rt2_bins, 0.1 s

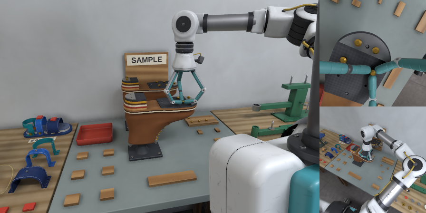R 551 -71 192, 0 -1 -100, -97 24 0, 9, tips 0 -11 167, 9 6 166, -10 5 167. Base. Camera -76 247 485, 87 -32 -38, -34 -94 0

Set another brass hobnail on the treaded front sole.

0 128 128 128 128 128 128 255 128 128 128 128 128 128 128 128 128 128 128 128
